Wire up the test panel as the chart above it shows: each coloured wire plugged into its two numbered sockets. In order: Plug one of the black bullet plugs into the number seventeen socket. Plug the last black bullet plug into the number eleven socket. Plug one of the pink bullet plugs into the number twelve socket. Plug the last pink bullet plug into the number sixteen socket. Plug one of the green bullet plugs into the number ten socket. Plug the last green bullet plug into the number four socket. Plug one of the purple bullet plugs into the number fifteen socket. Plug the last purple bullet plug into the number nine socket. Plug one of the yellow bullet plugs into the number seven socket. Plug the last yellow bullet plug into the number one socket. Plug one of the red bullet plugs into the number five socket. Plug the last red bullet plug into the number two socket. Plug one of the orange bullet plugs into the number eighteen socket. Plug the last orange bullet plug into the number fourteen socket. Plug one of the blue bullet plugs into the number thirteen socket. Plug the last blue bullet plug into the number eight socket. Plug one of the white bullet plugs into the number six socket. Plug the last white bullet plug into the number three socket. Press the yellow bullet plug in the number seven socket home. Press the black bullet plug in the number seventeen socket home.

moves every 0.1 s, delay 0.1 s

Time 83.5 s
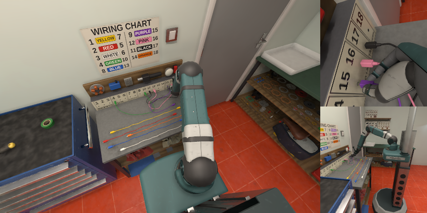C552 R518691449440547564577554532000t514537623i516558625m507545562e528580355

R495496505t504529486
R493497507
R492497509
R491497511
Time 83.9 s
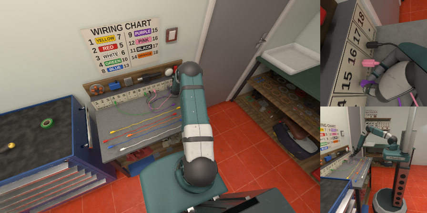C552 R517691449439547564577555532000t514538623i516558625m507545563e527580355

R491497513501499501500i507468484
R492499510
hold
R492499508501499500500
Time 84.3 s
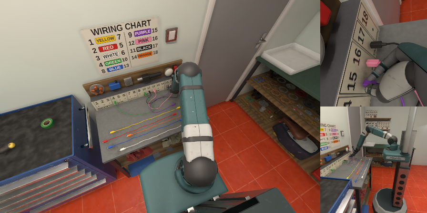C552 R516690452439547564577556532000t511540623i516560626m507545563e527581355

hold
R493499507
R494499507t506521491i505474489
R496500504t502507498i502491498
R498500501501500500500t500499500i500501500
R498501500t500497500i500503500
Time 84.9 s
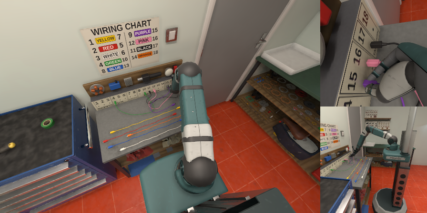C552 R517690452439547564577556532000t511540623i515560626m507545563e527580355

R500500498t500495500i499504499
R505493492500501500500
R512485485500501499500
R513482480501493491500
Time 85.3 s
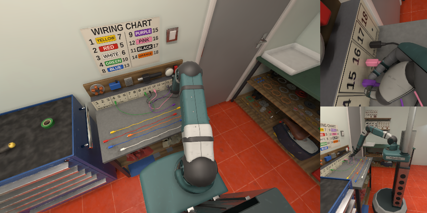C552 R518690450440547564577555531004t511535623i515564626m507545563e528579354

R511485479501484481500t502498501i500499500m500500503
R507490481501477475500t503497501m500499504
R503494484500474472500t503497501m499499508
R500496486500472471500t503498501i500499500
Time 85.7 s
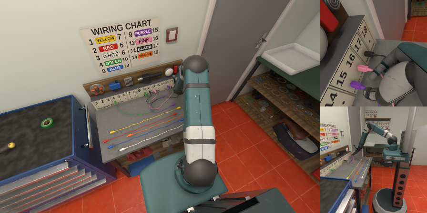C552 R523684441441560554580537547007t512533623i515565626m507544565e531570350

R499497487500472471500i500499500
R498497487500472471500m500501503
R498498487500471471500m500500502
R497498487501471471500m500500502
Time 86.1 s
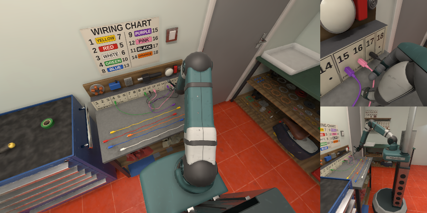C552 R523683435454583532563506577008t515531624i515564626m506543571e531565347

R496499487501471472500m500500502
R496500486501471472500
R496500486501471472500
R496502485501471472500
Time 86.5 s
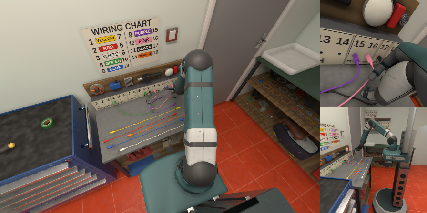C552 R523683428481596519525486596008t515531624i515564626m506543574e530562345

R496503484501471472500
R497504482501471472500
R497507480501471472500
R497510479502472473500
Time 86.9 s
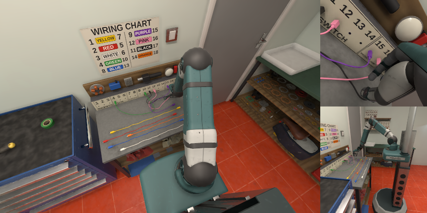C552 R524684422514597519477484596008t515531624i515564626m506544574e528560343

R498513478502474475500
R499516477501480481500
R500518479501487487500
R500512488500494494500
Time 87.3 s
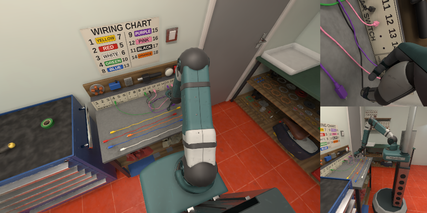C552 R524689413538587531441497581008t515531624i515564626m506544574e525560343

R500505496500498498500
hold
hold
R501503500498504503500
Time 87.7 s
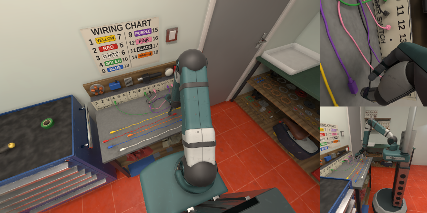C552 R524692410541585534437500577008t515531624i515564626m506544574e525562344

R502507500495507506500
R503512499494510508500
R503515499494510508500
R502515500496507505500
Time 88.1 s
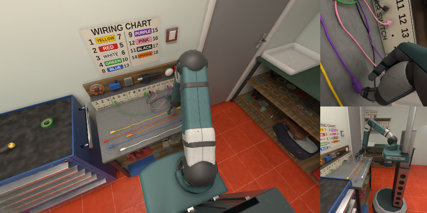C552 R524695409537589526443500582008t515531624i515564626m506544574e526563345

R501513500498503503500
R500507500
hold
hold
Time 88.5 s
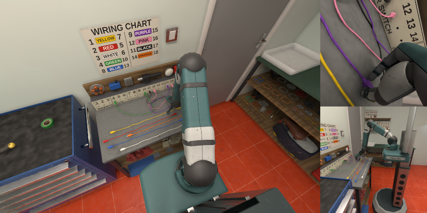C552 R525700409534592520449500586008t515531624i515563626m506544574e526567348

R500501499t501505500i501494500
R500500499
Rt500505500
Rt500504500i501493500
